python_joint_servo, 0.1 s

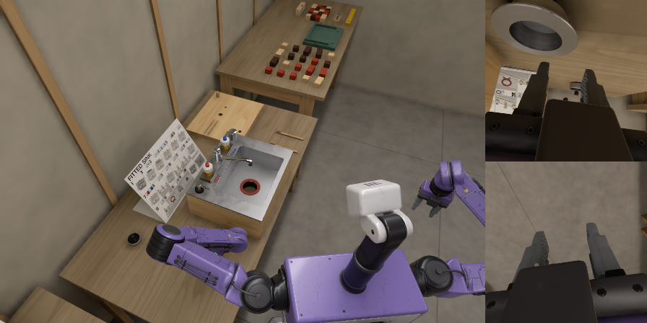R joints 99 98 104 127 49 140 13, 341 -401 328, 0 0 -100, 59 81 0, 50. L joints 122 62 16 131 -114 -94 -7, 386 407 79, 31 58 -75, -88 48 0, 42. Torso joints 764. Base. Camera -231 310 1323, 65 -5 -76, -8 -100 0
right.servo_j([1.727, 1.714, 1.807, 2.217, 0.863, 2.435, 0.235])
right.gripper.move(0.050)
left.servo_j([2.131, 1.076, 0.279, 2.295, -1.991, -1.633, -0.122])
left.gripper.move(0.042)
torso.move(0.764)
base.move(0.000, 0.000, 0.000)

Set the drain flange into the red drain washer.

left.servo_j([2.109, 1.065, 0.287, 2.284, -1.999, -1.624, -0.114])
